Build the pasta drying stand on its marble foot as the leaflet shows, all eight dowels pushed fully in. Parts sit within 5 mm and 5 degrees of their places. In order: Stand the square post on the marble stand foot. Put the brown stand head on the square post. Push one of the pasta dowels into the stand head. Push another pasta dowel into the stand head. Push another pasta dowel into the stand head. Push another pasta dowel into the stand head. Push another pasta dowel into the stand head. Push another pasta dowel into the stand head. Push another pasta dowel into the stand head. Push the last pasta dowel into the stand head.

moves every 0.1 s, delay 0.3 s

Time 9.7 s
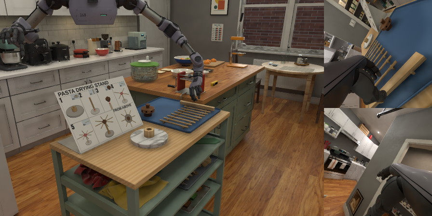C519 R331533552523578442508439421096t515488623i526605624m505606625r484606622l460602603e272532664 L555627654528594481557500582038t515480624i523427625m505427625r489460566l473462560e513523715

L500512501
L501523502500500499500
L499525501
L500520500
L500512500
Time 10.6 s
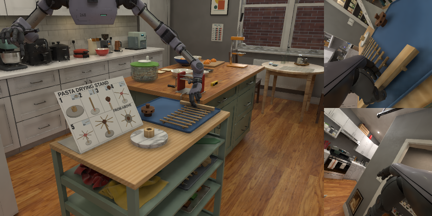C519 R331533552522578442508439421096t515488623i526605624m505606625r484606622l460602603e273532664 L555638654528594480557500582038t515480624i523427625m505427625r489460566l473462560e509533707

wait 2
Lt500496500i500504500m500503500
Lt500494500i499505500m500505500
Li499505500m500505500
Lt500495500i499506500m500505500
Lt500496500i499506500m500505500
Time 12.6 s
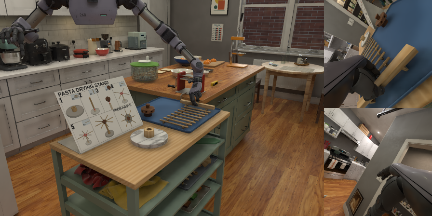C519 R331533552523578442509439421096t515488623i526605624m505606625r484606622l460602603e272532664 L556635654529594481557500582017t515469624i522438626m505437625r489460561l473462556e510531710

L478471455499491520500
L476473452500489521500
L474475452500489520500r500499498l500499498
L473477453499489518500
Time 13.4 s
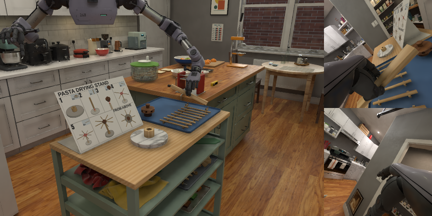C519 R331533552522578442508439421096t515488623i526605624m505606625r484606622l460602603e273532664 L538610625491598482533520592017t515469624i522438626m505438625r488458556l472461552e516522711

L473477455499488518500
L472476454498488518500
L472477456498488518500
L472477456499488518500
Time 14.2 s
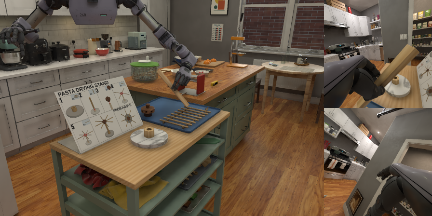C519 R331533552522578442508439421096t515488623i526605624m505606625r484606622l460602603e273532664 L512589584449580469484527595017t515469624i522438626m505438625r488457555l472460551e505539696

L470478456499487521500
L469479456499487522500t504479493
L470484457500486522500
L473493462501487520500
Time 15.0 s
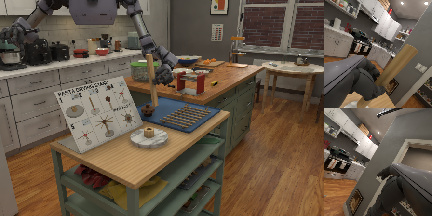C519 R331533552522578442508439421096t515488623i526605624m505606625r484606622l460602603e273532664 L487571546428539443439505579017t515469624i522438626m505438625r488457555l472460551e476555669

L500503499500500500500
hold
hold
hold
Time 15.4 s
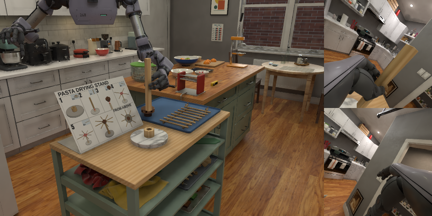C519 R331533553523578442508439421096t515488623i526605624m505606625r484606622l460602603e273532664 L483575541428534439435500576017t516470624i522438626m505438625r488457555l472460551e471555666

L500515500
L500530501
L500538501
L501537500
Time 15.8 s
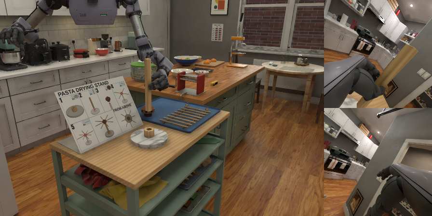C519 R331533552523578442508439421096t515488623i526605624m505606625r484606622l460602603e272532664 L483576541428534439435500576017t516470624i522438626m505438625r488457555l472460551e471555665

L501532500
L501525501
L500517501
L500508500500500499500
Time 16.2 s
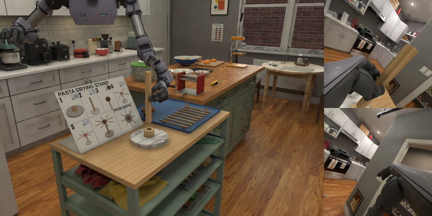C519 R331533552522578442508439421096t515488623i526605624m505606625r484606622l460602603e272532664 L483592541428534439435500576017t516470624i522438626m505438625r488457555l472460551e472554663

hold
hold
hold
L500503500
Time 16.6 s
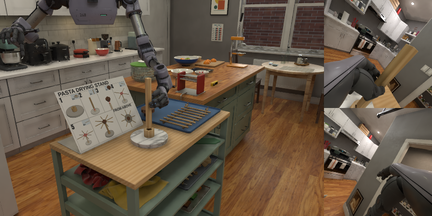C519 R331533552523578442508439421096t515488623i526605624m505606625r484606622l460602603e272532664 L483598541429534439435501576017t516470624i522438626m505438625r488457555l472460551e473553660

L500506501
L500507500
L501507500
L501506500
L500505500
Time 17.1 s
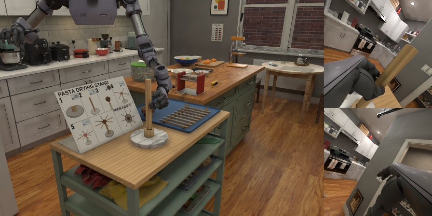C519 R331533552523578442509439421096t515488623i526605624m505606625r484606622l460602603e272532664 L483599542429534439435501576017t516470624i522438626m505438625r488457555l472460551e473553659

L500503500
hold
Lt502479492
hold
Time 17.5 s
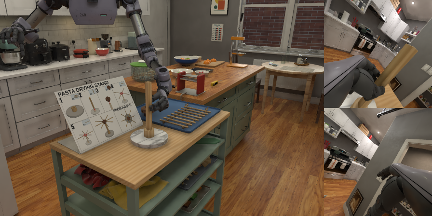C519 R331533552523578442509439421096t515488623i526605624m505606625r484606622l460602603e272532664 L483602541429534439435501576017t516470624i522438626m505438625r488457555l472460551e474552658

hold
L500506500
L500512500
L500514500
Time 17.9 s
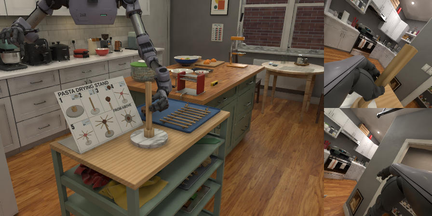C519 R331533552523578442508439421096t515488623i526605624m505606625r484606622l460602603e272532664 L484602542429534439435501576017t515469624i522438626m505438625r488457555l472460551e474552658

L500512500
L500510500
L501507500
L501504500
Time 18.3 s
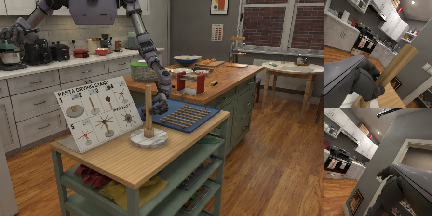C519 R331533552523578442508439421096t515488623i526605624m505606625r484606622l460602603e272532664 L483607542429534439435501576017t515469624i522438626m505438625r488457555l472460551e475550654

hold
hold
Lt501484495i499509497m500507497
L500502502t500495499i500503499m500502499
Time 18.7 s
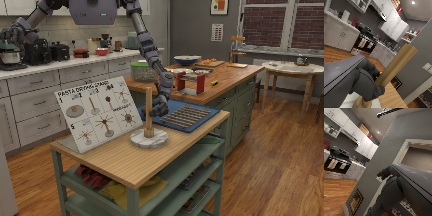C519 R331533552523578442508439421096t515488623i526605624m505606625r484606622l460602603e272532664 L484609541429534439435501576017t516469624i522438626m505438625r488457555l472460551e476548651

L501501502500500500500t500501500i500499500m500499500
L501501502
L501501502i500499500m500499500
L502500503t500501500i500499500m500499500
L509496508t500502500i500497500m500497500
L516492514t500507500i501493500m500494500r500501503l500501502
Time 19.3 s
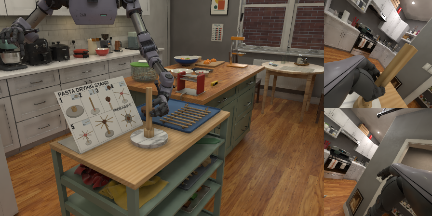C519 R331533552523578442508439421096t515488623i526605624m505606625r484606622l460602603e272532664 L484609542429534439435501576020t516471624i522436626m505436625r488457555l472460551e476548651

L520490520500501499500t500509500i501490500m500491500r500501505l500501504
L521489525500503496500t499511500i501489500m500489500r500500506l500501504
L513493537502510487500t499511500i501489500m500489500r500501506l500501505
L502497548504516478500t500512500i501490500m500489500r500501505l500501504
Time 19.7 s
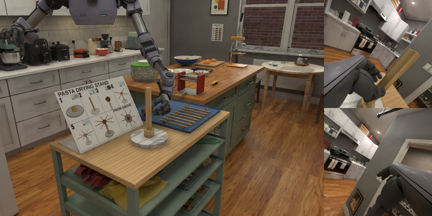C519 R331533552523578442509439421096t515488623i526605624m505606625r484606622l460602603e272532664 L487608545429534439435501576026t516474624i522433626m505433625r488458556l472460551e478550656

L492501554505519473500t500512500i501489500m500489500r500502504l500501504
L486502554505520472500t500512500i501489500m500489500
L482503554505520472500t500511500i501489500m500489500
L480504554506519472500t500511500i501489500m500489500
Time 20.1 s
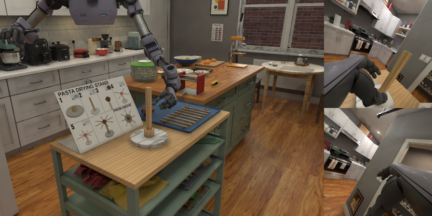C519 R331533552523578442509439421096t515488623i526605624m505606625r484606622l460602603e272532664 L493605561429550450447509585053t515487624i524419626m505420625r489459563l473462557e482553674

L479504554506518472500t500511500i501490500m500489500
L478504556507518471500t500510499i501490499m500489500
L479506555507516473500m500492500
L480509555507515473500
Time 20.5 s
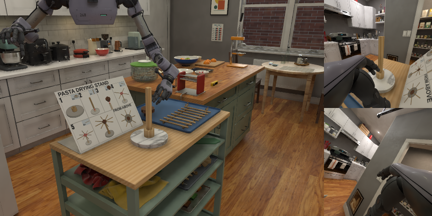C519 R331533552523578442509439421096t515488623i526605624m505606625r484606622l460602603e272532664 L487608586447581474480517596082t515502624i525405626m505406625r489460566l473462559e481555696

L483515549507513476500
L487521538506510481500i500498499
L492523522504506488500
L497520509
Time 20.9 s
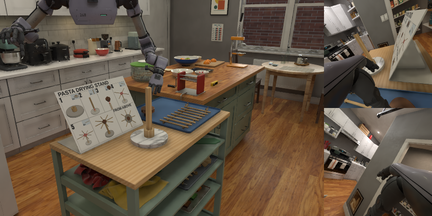C519 R331533552523578442509439421096t515488623i526605624m505606625r484606622l460602603e272532664 L479611611481598492509509599096t515511623i526397625m505394626r489460566l473462559e470554715

L500512501501501499500
L500506500
L499502500
hold
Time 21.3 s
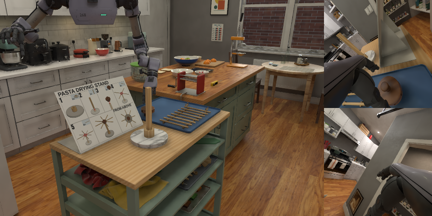C519 R331533552522578442509439421096t515488623i526605624m505606625r484606622l460602603e272532664 L476619622500600499519501598096t515512623i525399626m505394626r489460566l473462559e459555721

hold
hold
L500510499500499500500
L500519499
L499522499
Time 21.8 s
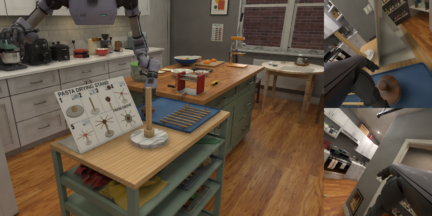C519 R331533552523578442508439421096t515488623i526605624m505606625r484606622l460602603e272532664 L476621622500600500520500598096t515512623i525399626m505394626r489460566l473462559e458555720

L500521500500500499500
L500518500
L500514500
L500509500
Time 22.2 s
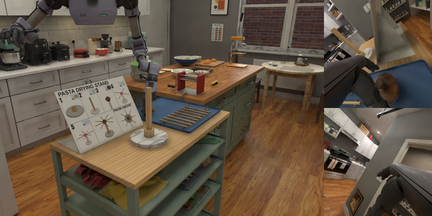C519 R331533552523578442508439421096t515488623i526605624m505606625r484606622l460602603e272532664 L476627622500600500519500598096t515512623i525399626m505394626r489460566l473462559e457556718

L500505500
hold
hold
Li501495498
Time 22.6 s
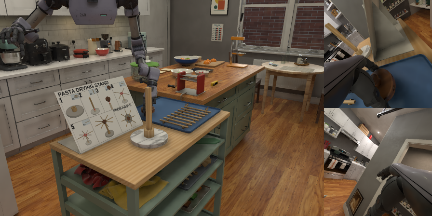C519 R331533552523578442508439421096t515488623i526605624m505606625r484606622l460602603e272532664 L476634622500600500519500598096t515512623i525399626m505394626r489460566l473462559e455557716

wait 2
L500500500500505500500i500496499
L500500500500509501500
L501499499500507501500
L500499500500504500500
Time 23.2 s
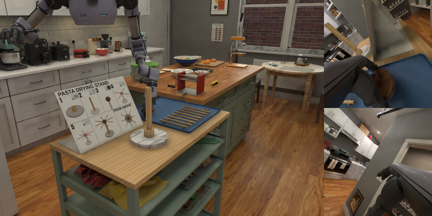C519 R331533552523578442509439421096t515488623i526605624m505606625r484606622l460602603e272532664 L476634622500600500520500598096t515512623i526398626m505394626r489460566l473462559e455557715

hold
hold
hold
hold
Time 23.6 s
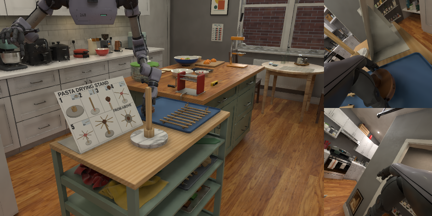C519 R331533552523578442509439421096t515488623i526605624m505606625r484606622l460602603e272532664 L476634622500600500529500596096t515512623i526394624m505394626r489460566l473462559e458557715

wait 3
Lt500493501i500505501m500502500
Lt500491501i499507501m500504500
L501501500t500492501i499507501m500504500
Lt500494500i500505500m500504500
L500500500t500495500i500504500m500505500
Lt500495500i500504500
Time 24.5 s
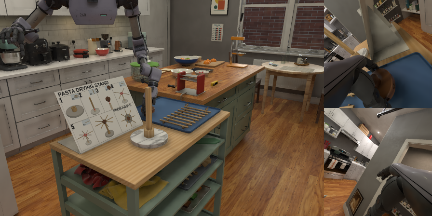C519 R331533552523578442508439421096t515488623i526605624m505606625r484606622l460602603e272532664 L476634622500600500529500596091t515504624i525401626m505397625r489460566l473462559e458557715

Lt500494500i500504500m500505500
Lt500499500i500499500m500505500
Li500499500m500505500
Lt500497500i500501500m500501500
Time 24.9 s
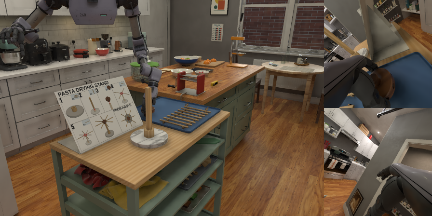C519 R331533552523578442508439421096t515488623i526605624m505606625r484606622l460602603e272532664 L476634622500600500529500596081t515499624i525405625m505402625r489460566l473462559e458557715

Lt500484501i499508501m500505500r500499499l500500499
Lt501472499i499513501m500510500r500500497l500500497
L500497500t502467497i499516501m500515499
L500487500t502470497r500500497
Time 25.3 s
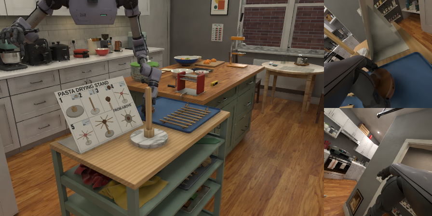C519 R331533552523578442508439421096t515488623i526605624m505606625r484606622l460602603e272532664 L476634622500600500529500596079t515499624i525405625m505405625r489460566l473462559e458557715

L501478499i499518501r500500497l500500498
L501471497m500514499l500500498
L501466492r500500497l500500498
L502460484501499500500l500499498
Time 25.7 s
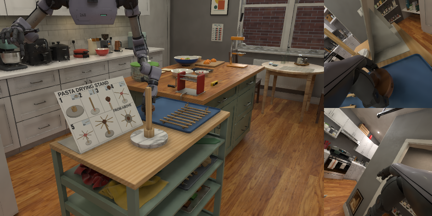C519 R331533552523578442509439421096t515488623i526605624m505606625r484606622l460602603e272532664 L476630622500600500529500596073t514494625i525406625m505406625r489460562l473462556e459557716

L504456478501498501500r500499497l500499498
L505457476500498500500
L504462479500498500500t503471497r500499498l500499498
L502470483500498500500
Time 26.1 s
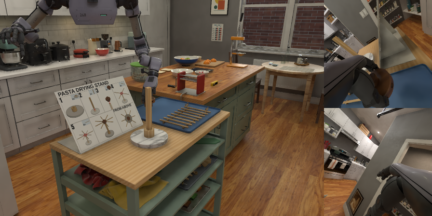C519 R331533552523578442509439421096t515488623i526605624m505606625r484606622l460602603e272532664 L477615617500600501528499596073t514494625i525406626m505407625r489460559l473462554e461556716

L502479488
L501489495r500498499l500499499
hold
hold
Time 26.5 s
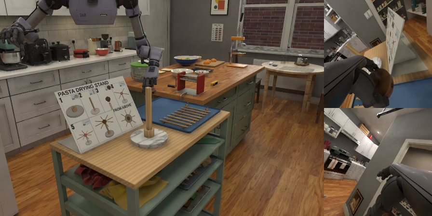C519 R331533552523578442508439421096t515488623i526605624m505606625r484606622l460602603e272532664 L479600609500600500525500597073t515494625i525406626m505407625r488459557l472461552e465557710

hold
B501501498
B506507486
B515517469
B523527453
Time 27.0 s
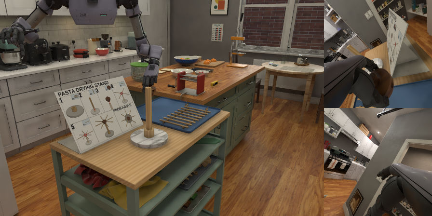C519 R331533552523578442508439421096t515488623i526605624m505606625r484606622l460602603e272532664 L479598608500600500525500597073t515494625i525406626m505407625r488457556l472460551e466558708

B527531444
B526530445
B521524457
B513515474
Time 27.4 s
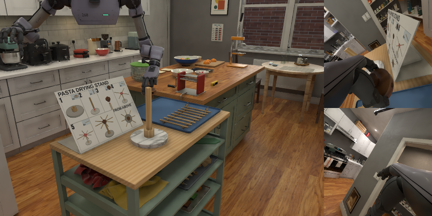C519 R328533554518578440502439421096t515488623i526605624m505606625r484606622l460602603e278532670 L479598597500600500533500594073t515494625i525406626m505407625r488457556l472460551e474558698

L499500500
hold
hold
L501499500500499500500
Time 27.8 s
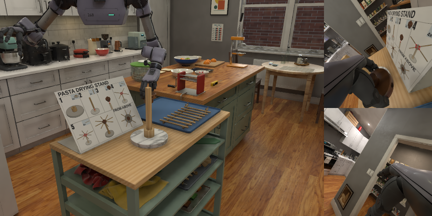C519 R324533556510578438492439421096t515488623i526605624m505606625r484606622l460602603e290532678 L480598578501600500545499589073t515494625i525406626m505407625r488457556l472460551e488558679

hold
L500500500
hold
hold
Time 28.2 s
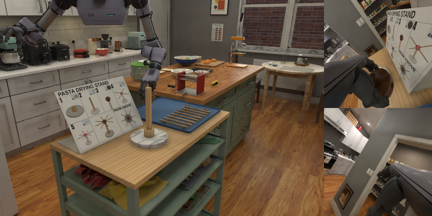C519 R323533556510578438492439421096t515488623i526605624m505606625r484606622l460602603e289532678 L479598579500600501544499590073t515494625i525406626m505407625r488457556l472460551e487558680

hold
L498487493499498500500
L496473485499497500500
L495461477498495501500
L495455473497494501500
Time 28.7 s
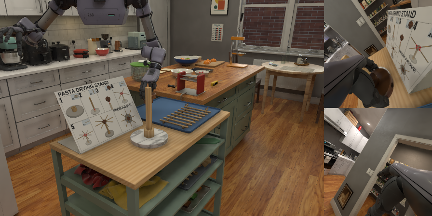C519 R323533556510578438492439421096t515488623i526605624m505606625r484606622l460602603e289532678 L479598579500600501544499590073t515494625i525406626m505407625r488457556l472460551e487558680

L496451470497493501500
L497452467498492501500
L502457461499489500500
L508466457501487499500
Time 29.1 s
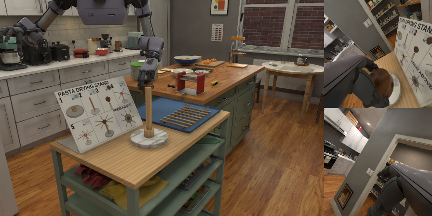C519 R323533556510578438492439421096t515488623i526605624m505606625r484606622l460602603e289532678 L477580569499600497537503593073t515494625i525406626m505407625r488457556l472460551e484560670

L512472454502487499500
L512481457503488499500
L508497471503491499500
L503510487
